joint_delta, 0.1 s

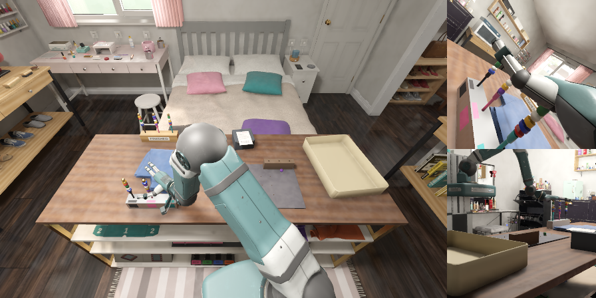R joints -36 49 116 -49 0, 522 369 948, 38 27 -88, 71 52 47, 90, tips 117 43 38, 27 142 98, 4 153 102. Torso joints 725. Base. Head -8 47. Camera -7 162 1680, 69 -10 -71, -14 -99 0

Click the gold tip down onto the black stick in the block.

R499505492503500499t500500500m500500500 B500500500
